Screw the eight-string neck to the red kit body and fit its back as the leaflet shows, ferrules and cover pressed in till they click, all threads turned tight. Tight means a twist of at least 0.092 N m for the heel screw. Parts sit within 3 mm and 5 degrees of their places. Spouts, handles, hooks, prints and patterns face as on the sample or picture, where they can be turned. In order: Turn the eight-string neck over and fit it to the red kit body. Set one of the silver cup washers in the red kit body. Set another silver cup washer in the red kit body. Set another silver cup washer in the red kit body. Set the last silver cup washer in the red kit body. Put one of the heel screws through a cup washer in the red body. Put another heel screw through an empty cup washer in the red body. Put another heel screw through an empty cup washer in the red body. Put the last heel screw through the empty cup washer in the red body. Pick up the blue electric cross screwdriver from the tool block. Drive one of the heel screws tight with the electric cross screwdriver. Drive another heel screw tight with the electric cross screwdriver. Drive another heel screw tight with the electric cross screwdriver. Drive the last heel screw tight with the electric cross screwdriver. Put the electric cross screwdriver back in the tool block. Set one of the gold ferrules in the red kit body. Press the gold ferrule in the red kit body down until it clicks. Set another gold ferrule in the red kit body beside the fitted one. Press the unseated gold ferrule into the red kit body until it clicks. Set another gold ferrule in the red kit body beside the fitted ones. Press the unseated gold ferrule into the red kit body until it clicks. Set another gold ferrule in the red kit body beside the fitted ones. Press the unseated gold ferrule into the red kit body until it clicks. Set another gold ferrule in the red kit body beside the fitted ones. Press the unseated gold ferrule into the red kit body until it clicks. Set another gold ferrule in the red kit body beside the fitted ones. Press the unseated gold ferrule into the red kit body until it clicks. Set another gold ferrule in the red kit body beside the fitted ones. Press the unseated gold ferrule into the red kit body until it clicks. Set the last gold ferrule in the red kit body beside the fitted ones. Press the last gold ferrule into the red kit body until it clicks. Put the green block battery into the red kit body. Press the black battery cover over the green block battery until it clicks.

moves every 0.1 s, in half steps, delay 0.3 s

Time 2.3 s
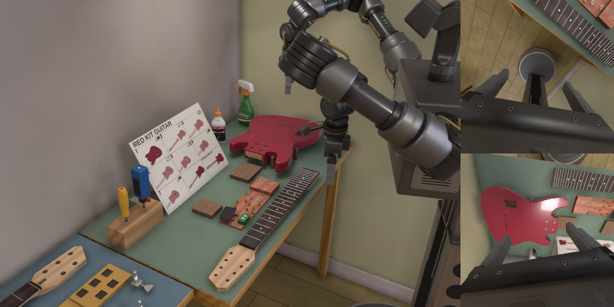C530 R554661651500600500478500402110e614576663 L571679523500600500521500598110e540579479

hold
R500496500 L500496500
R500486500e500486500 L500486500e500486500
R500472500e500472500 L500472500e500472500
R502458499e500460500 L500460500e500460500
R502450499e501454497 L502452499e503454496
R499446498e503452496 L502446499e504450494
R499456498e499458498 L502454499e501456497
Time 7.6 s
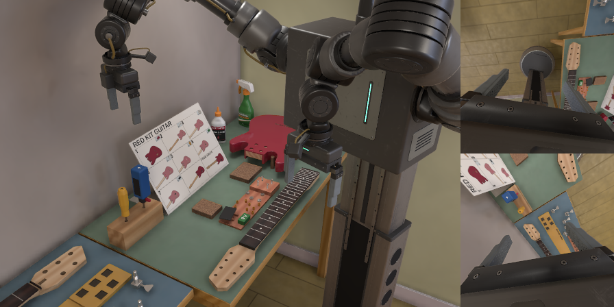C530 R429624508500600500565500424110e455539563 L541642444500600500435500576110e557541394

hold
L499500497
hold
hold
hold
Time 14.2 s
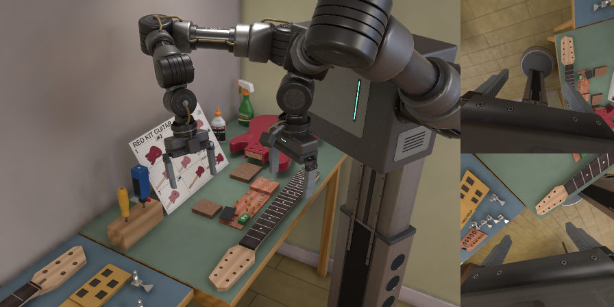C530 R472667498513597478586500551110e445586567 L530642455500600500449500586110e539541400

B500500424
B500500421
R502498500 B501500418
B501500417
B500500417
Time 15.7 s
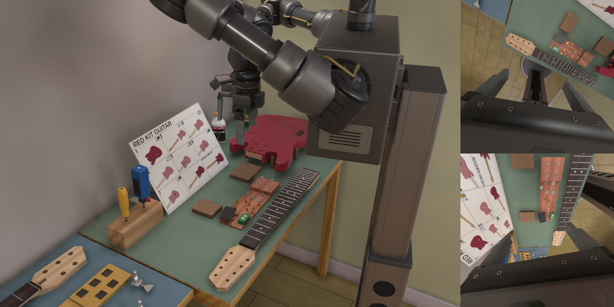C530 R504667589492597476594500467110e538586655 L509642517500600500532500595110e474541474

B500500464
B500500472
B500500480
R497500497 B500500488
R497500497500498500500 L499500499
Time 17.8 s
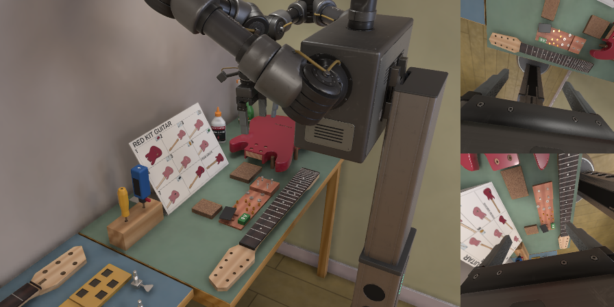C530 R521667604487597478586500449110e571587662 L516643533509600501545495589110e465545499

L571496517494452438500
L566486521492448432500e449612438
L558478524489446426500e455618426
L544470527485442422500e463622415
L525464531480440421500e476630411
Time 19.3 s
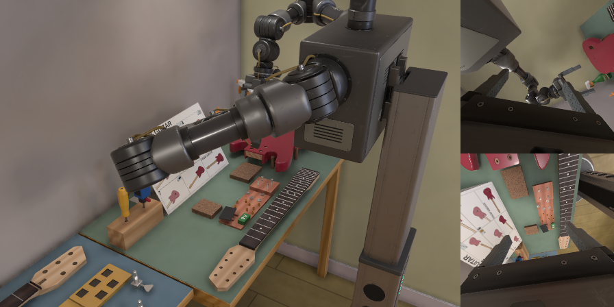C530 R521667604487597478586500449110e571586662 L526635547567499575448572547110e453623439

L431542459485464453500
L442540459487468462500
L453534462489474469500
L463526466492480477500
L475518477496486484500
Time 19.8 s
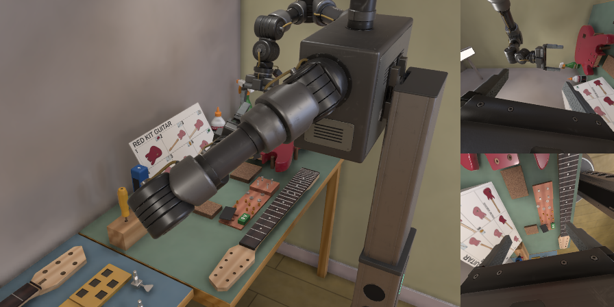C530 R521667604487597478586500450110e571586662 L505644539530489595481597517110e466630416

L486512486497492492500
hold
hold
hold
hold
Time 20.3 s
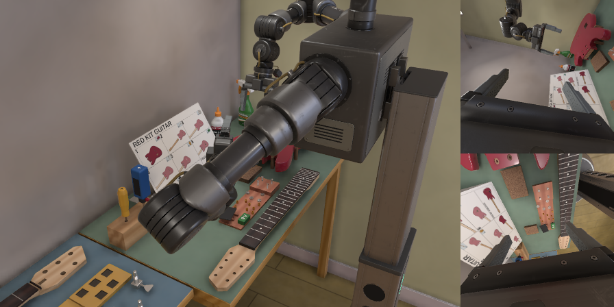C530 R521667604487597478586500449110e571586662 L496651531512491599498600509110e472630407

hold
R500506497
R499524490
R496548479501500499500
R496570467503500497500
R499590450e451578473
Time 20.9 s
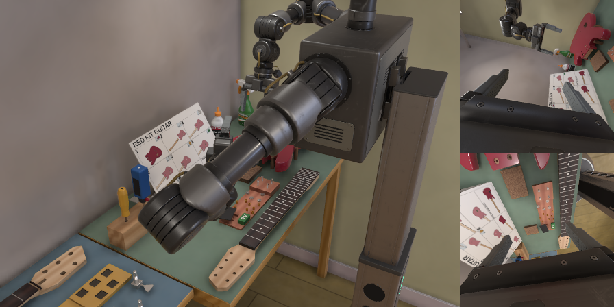C530 R521668604487597478586500449110e571587662 L496651531512492599498600509110e472630407

R504606436503502500500e451602465
R513616422503502500500e451612456
R523618410e456620445
R533614400e465622436 L500500500
R540604393499500501500e476622431
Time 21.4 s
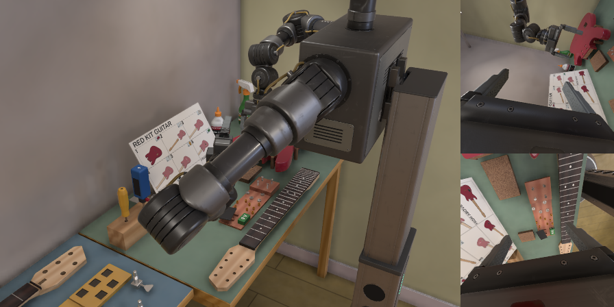C530 R521690592489597480586499449110e560603657 L496651531512492599498600509110e472630407

R541588394497502503500e487612431
R543570401497502503500e496598434
R540554415497502503500e500580441
R531536435e504560453
R520522458e504538470
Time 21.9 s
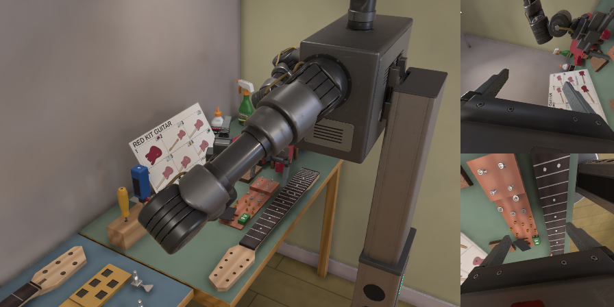C530 R530717565488597479586500448110e552634640 L496651531512492599498600509110e472630407

R507510482499500501500e503516486
hold
R501500501
hold
hold
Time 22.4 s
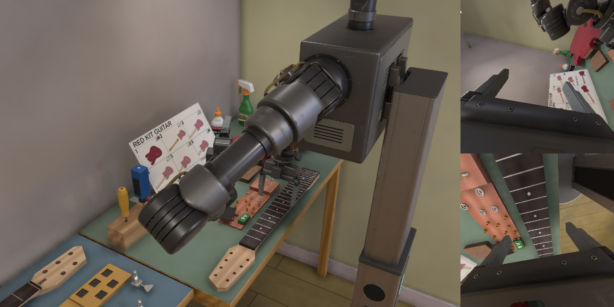C530 R536724553487597478585500448110e552648630 L496651531512492599498600509110e472630407

R499502499500500500472
R499508499
R499516496
R499522496
R497530494
R496534493
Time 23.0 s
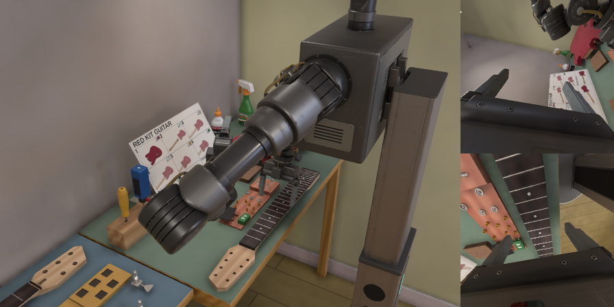C530 R535725553486597478585500448099e553648630 L496651531512492599498600509110e472630407

R494538492
R494538492
R496534493
R497528494
R497520494
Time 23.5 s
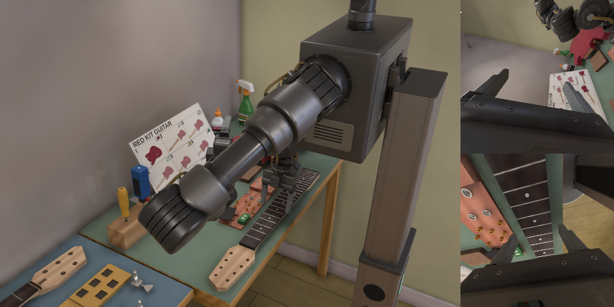C530 R534733551487597478585500448082e556653627 L496651531512492599498600509110e472630407

R499512496
hold
R500502500
hold
R501500501500502500460
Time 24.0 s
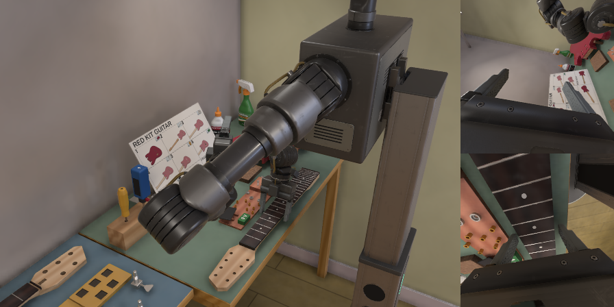C530 R534740550487597478585500448082e558656625 L496651531512492599498600509110e472630407

R501500501500502500460
R500500500500500500460
R500500500500500500460
R500500500500500500490
R500500500500500500490
R500500500500500500490
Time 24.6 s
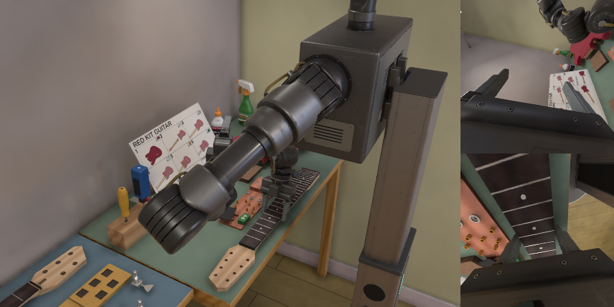C530 R534740550486597478585500447064e558657625 L496651531512492599498600509110e472630407

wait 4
R499492499
R499480499
R500464500e479480504
R500450500
R496430501496500496500
R490416501493504490500
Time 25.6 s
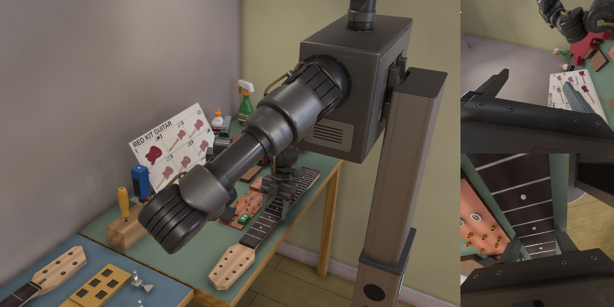C530 R534738550486597478585500447063e558656625 L496651531512492599498600509110e472630407

R482408504487508484500
R476406504483512480500
R467404507477516474500
R463406508472520469500
R459404510469522466500e497442540
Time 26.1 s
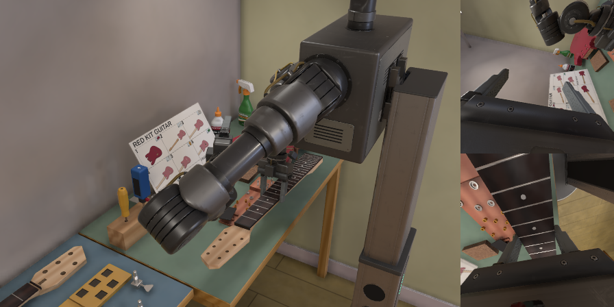C530 R531719550493596473581489443063e549646628 L496651531512492599498600509110e472630407

R455406511466524466500e503448537
R453408510465524467500e507458533
R452410508462524470500
R452410508460524472500
R452414508459524473500
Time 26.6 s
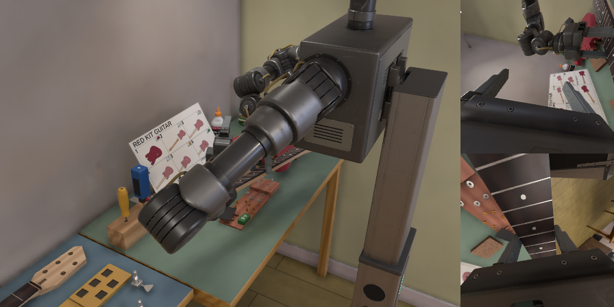C530 R521696553512585449560453436063e546632637 L496651531512492599498600509110e472630407

R453418510459524473500
R453424510459526476500 L501500501500500500470
R452428508458526477500 L503502508
R452432508455524480500 L504504521
R452436508456522482500 L507506538
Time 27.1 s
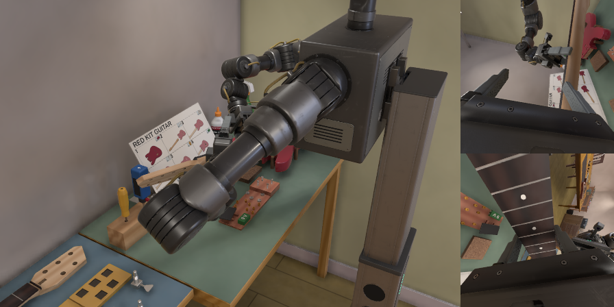C530 R509674555516558420530420448063e550628642 L496651531512492599498600509110e472630407

R456444510459522484500 L506510554
R463454508465518487500 L508510565499498499500e481540566
R472464506472514491500 L510510572
R480472503480510494500 L511506571
R487480501486506497500 L508502565500500500500
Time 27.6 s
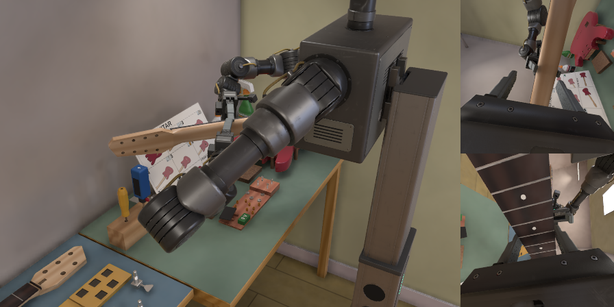C530 R496658557503522402507403478063e556635643 L496653540512492599498600509080e470635414

R496490501492502497500 L508498557
L507496552
L507496547
R501496499 L506496540
L506496528
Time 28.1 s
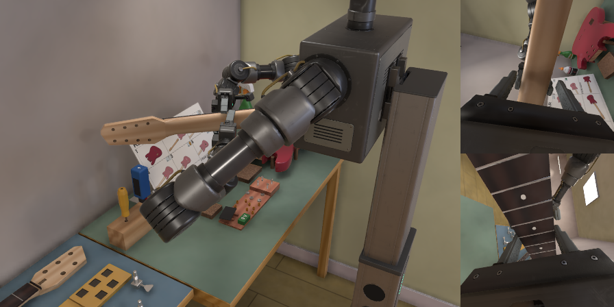C530 R492654558497509400502400491063e558640641 L499654558512492599498600508080e466644431

L504498516
L503498506
L500500500500500500460
L501500499500500500460
L501500499500500500460
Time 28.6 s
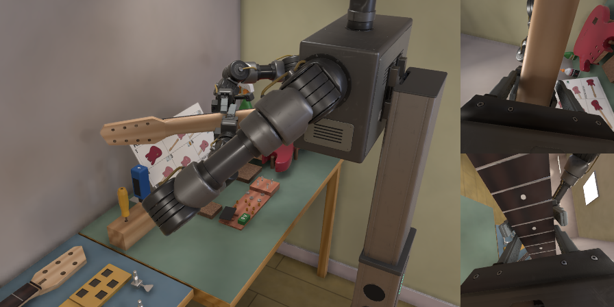C530 R492654558497509400502400491063e558640641 L500653566512492599498600508080e466648441

L501498499500500500460
L500498500500500500490
L500500500500500500490
L501500499500500500490
hold
hold
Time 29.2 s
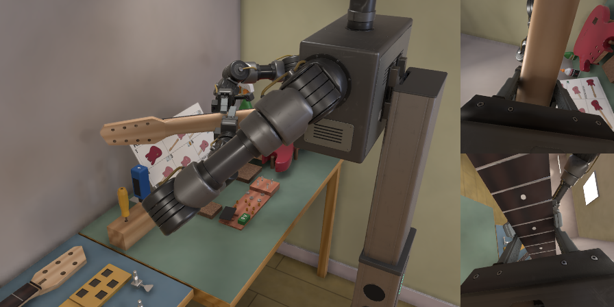C530 R492654558497509400502400491063e558640641 L500653566512492599499600508065e465648441

hold
hold
hold
R500498500499500499522
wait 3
R503502500
R504500507
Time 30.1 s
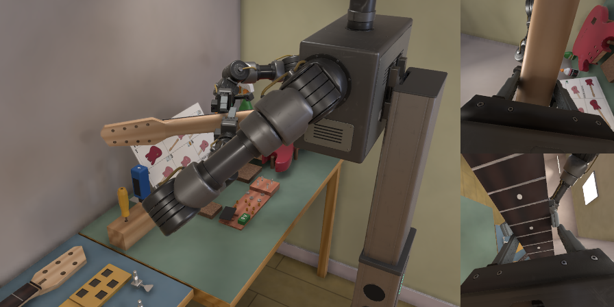C530 R492653558497508400502400492084e558640641 L500654566512493599499600508065e466648441

R503498517
R504496530503498503500
R507496541506496503500
R514496551510494504500 L499500501497498500500
R521496555516492507500 L497504503492496500500
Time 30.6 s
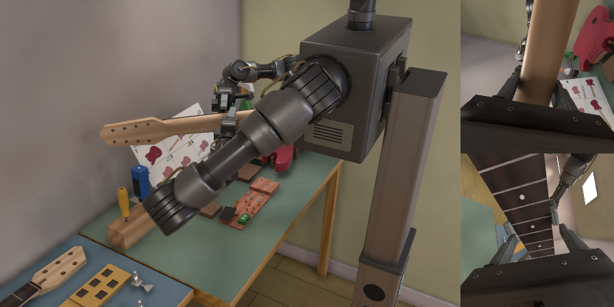C530 R492653561497508400502400492085e559640642 L500654566512492599499600508065e466648441

R530494552523486511500 L494510503484492501500e490488507
R535494550528482514500 L493516501476488501500
R539494543534480517500 L489524503469486500500
R542496540535478518500e499420527 L487532504463484497500
R542496540537478520500e500414528 L484538504460482497500
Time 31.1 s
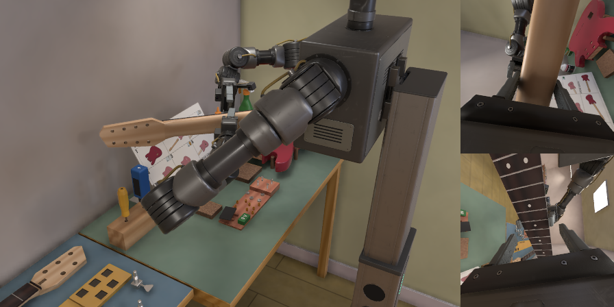C530 R497652574504522402510403479085e559628648 L498656566506501600498600499065e465647441

R541496541537478520500e503410525 L484544504456480496500
R542498543537478517500e506412520 L486548503458478491500
R539500543537478517500e504414516 L486548503459478490500
R530508538530482516500e507436510 L489544500463482489500
R523512534524484513500 L489538500467484490500e452410588
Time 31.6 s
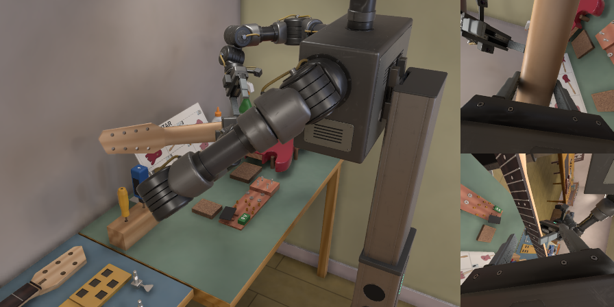C530 R507651585514553416532418453085e559607656 L494666568489536593504593464065e461644449

R518520533521486510500 L489538500472484491500e464414595
R515526533521488510500e501466501 L489540500472484489500e477420605
R514532534518488510500e501472501 L486542497472482486500e491432607
R513540538518488510500e501484501 L484544496470480484500
R513554544523488511500 L483552497468478482500
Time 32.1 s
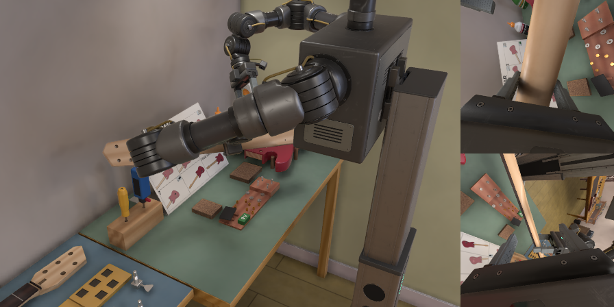C530 R514654595518573434549435442085e561592658 L491678568478562576523579442065e453630469

R511566551524486513500 L484560499465476476500
R510570552524486513500 L486562497466474472500
R510570552524486513500 L486562497469472469500
R508570551525486511500 L489562497472474466500
R508570551525486511500 L490562499476474465500
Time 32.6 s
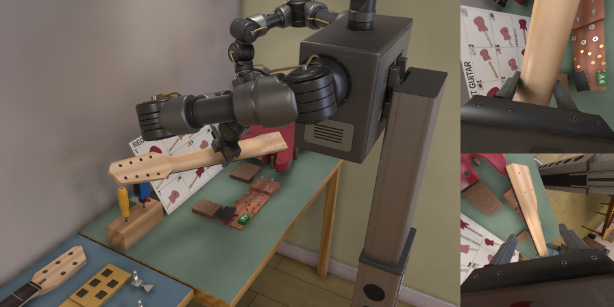C530 R517668606517586451562452438085e562589658 L487692568479583552549555432065e454619492

R508570554524486513500 L490564499479474465500
R508566554524486513500 L489562500482474467500e514522511
R510568552524486513500 L490562504485478470500e517524514
R508566551524486513500 L490556507487484476500
R507564550524488513500 L489554506490490484500
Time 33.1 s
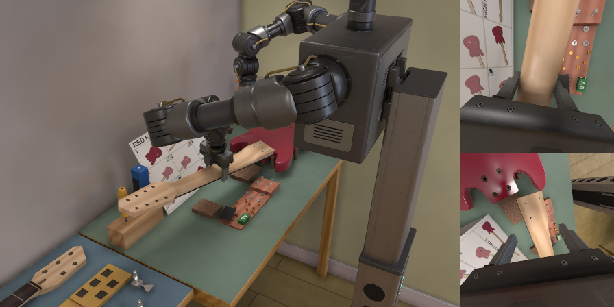C530 R519687620512595473574473438085e563594659 L484710569498596528577519439065e457625497

R507558547523488511500 L487546507494492492500
R506550540518490510500 L492538506497494494500
R506540531514492509500 L493528504
R506526520508494506500 L496518504
R504514513507496504500 L497508503
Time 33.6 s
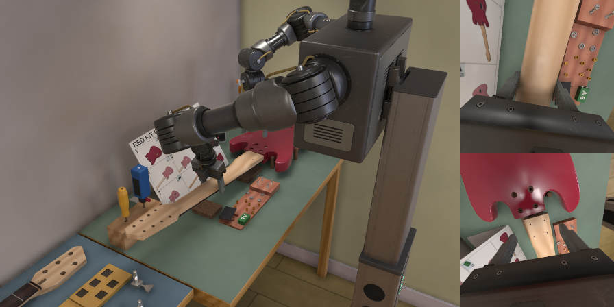C530 R521704633504600494583493444085e565601659 L481725571513597521585500447065e463632501

R503506506
hold
hold
hold
hold
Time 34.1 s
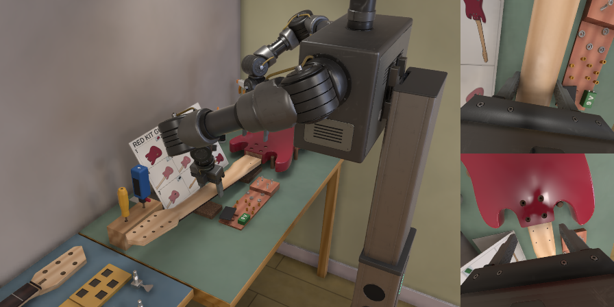C530 R521709638500600500585500447085e566605660 L480729572513597520585500448065e465635502

hold
hold
L501492499
L501490499
hold
R501498499
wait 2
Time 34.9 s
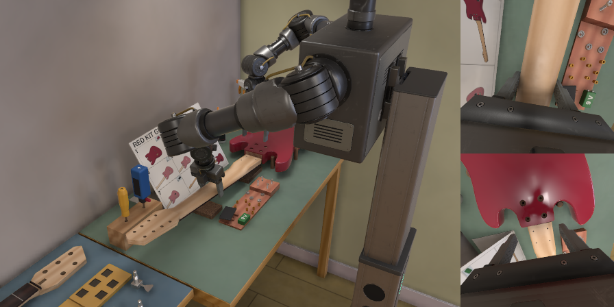C530 R521709638500600500585500447085e567605660 L480729572513597521585500448065e465635502

hold
L501498499
L501500499
L503504500499498501500
L503504500
L506504500
L506504500500498500500
L506504503
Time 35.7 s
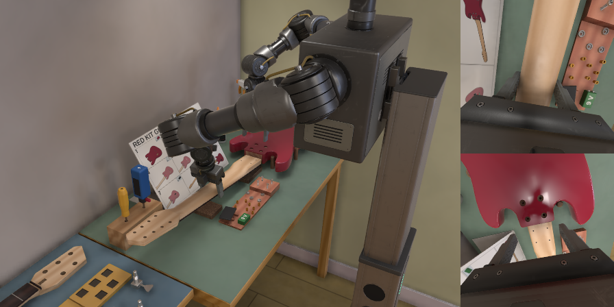C530 R521709638500600500585500447085e567605660 L480730572513597520586500448065e465635503

L504500504
L504498507
L506498508
L507496510
L506496508
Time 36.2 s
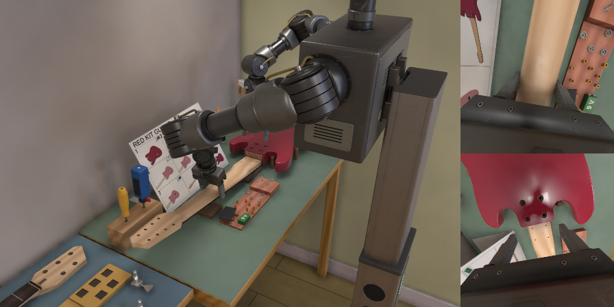C530 R521709638500600500585500447085e567605660 L481732572512597520586500450065e467637503

L506496508
L506496506
hold
hold
L500496500
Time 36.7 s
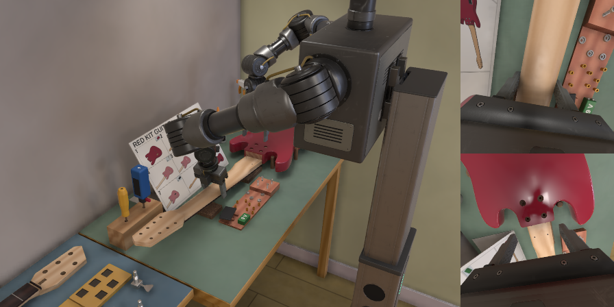C530 R521709638500600500585500447085e567605660 L483732575512597520586499450065e469637506

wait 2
L501498501
L504500504503500500500
L507506510504500499500
L511508514504500499500
L513510518506500497500
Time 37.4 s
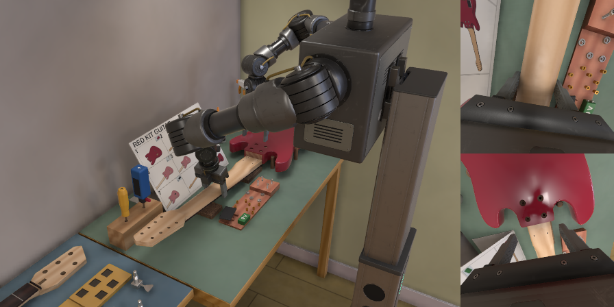C530 R521709638500600500585500447085e567605660 L483733576512597520586500450065e469638507

L514510520506500497500
L514510523506500497500
L517508523506500497500
L516508521
L514504523504500499500
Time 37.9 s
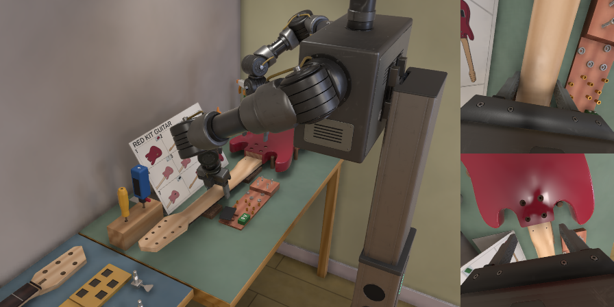C530 R521709638500600500585500447085e566605660 L486737580515596525586500449065e472640508

L514502523503500497500
L515500524
L517498523
L513496518
L508496511
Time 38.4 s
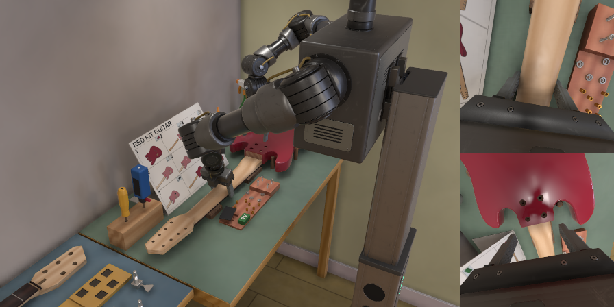C530 R521709638500600500585500447085e566605660 L490739586517595528586499449065e477643512

L506496508
hold
L503496503
L501496501
hold
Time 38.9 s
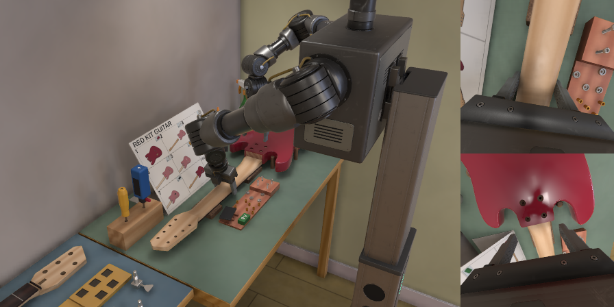C530 R521709638500600500585500447085e566605660 L492739590517594528586499450065e481643517

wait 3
L500498500
hold
hold
L500498500503500500520
hold
hold
L500500497500500500500
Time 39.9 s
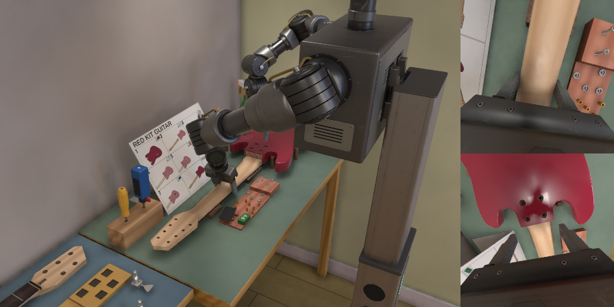C530 R521709638500600500585500447085e567605660 L493739590517594528586499449065e482643518

hold
hold
hold
hold
hold
L499502499
